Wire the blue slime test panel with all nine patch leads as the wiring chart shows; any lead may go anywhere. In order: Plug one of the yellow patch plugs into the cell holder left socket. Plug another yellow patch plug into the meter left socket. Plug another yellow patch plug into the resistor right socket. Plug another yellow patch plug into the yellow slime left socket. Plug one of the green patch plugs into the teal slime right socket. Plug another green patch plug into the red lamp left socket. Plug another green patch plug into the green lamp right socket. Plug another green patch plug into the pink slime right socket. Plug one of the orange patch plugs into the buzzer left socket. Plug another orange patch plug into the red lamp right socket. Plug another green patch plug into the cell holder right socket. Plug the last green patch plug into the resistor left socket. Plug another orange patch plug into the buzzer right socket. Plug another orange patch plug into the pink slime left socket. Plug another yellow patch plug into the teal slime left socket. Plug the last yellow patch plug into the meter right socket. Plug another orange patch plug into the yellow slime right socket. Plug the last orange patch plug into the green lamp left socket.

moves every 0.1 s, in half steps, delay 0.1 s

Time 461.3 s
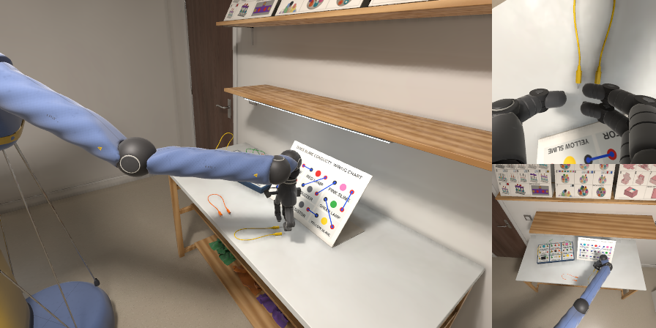C525 R540658454500600500488500599021t500478659i515521660m485521660e419578431

hold
hold
hold
R494494499
R492494497
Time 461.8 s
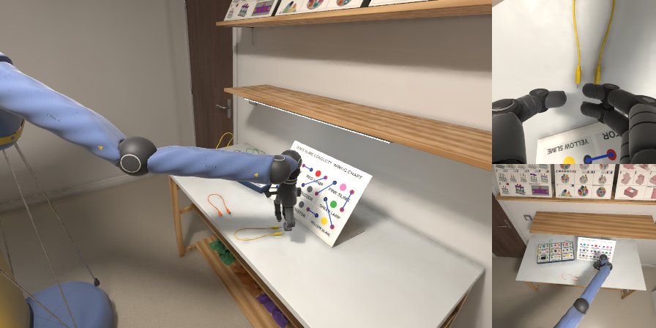C525 R540658454500600500488500599021t500478659i515521660m485521660e419578431

hold
hold
hold
R484510504
R472526505500498500500
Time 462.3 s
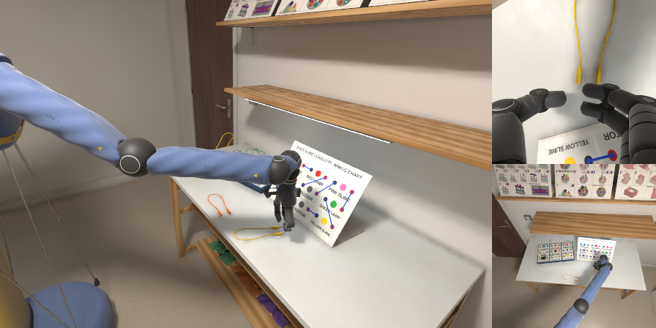C525 R539659453500600500488500599021t500478659i515521660m485521660e418580431

R467540508500496500500
R471540508500494498500
R478536505
R490522501
R496510498
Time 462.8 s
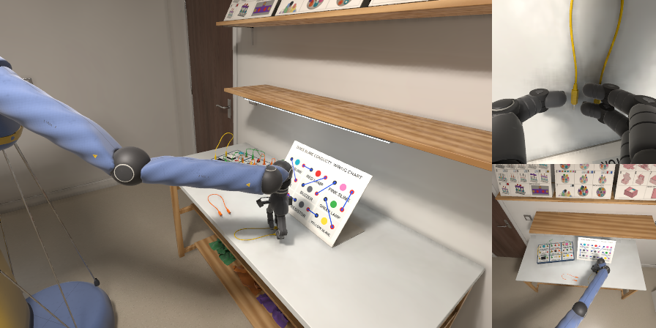C525 R534669454500600500485500599021t500478659i515521660m485521660e414586430

R498504496
R499500488
R498496480
R499498474
R501500474
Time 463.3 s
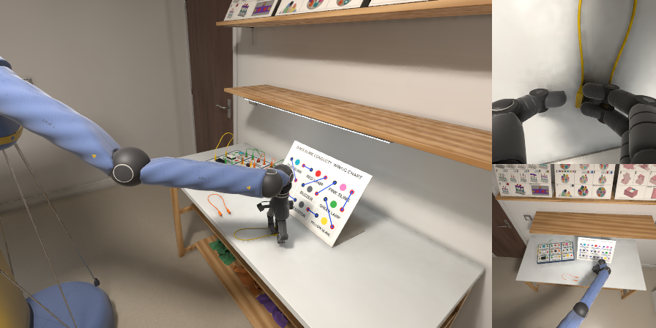C525 R535671450500600500485500599021t500478659i515521660m485521660e414585427

R500502482
R497504494
R494502503
hold
hold
